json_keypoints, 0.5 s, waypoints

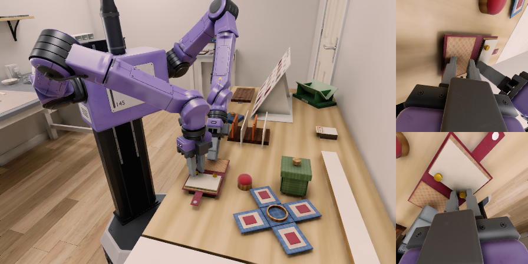R 481 -4 848, -1 0 -100, -9 -100 0, 21. L 463 83 846, 34 -53 -78, 42 -65 63, 25. Base. Camera 961 -382 1303, -68 56 -47, 66 75 -5
{"right": {"points": [482.0, -4.2, 968.5, 482.9, 16.5, 848.5, 479.1, -24.1, 848.4]}, "left": {"points": [421.7, 146.5, 939.2, 472.4, 68.3, 860.3, 453.5, 97.9, 831.8]}, "base": [0.0, 0.0, 0.000]}

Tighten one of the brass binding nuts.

{"right": {"points": [482.2, -3.6, 967.8, 482.5, 6.6, 847.8, 480.0, -13.2, 847.8]}, "left": {"points": [422.1, 146.7, 936.3, 472.7, 68.4, 857.3, 453.4, 98.5, 828.4]}}
